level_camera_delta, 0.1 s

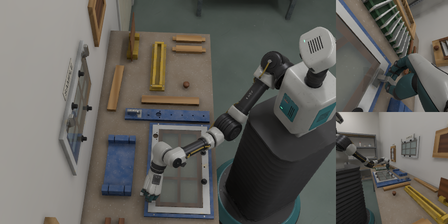R -41 1607 676, -37 93 -2, 0 -3 -100, 11, tips 15 34 124, 24 60 125, 7 60 125, -10 42 56, -22 41 51. Base. Camera 1657, 2 82 57, 100 -3 0

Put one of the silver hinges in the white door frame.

R498503499500500494489t501513496i499494498m499494497r500500500l501500500 B500500500
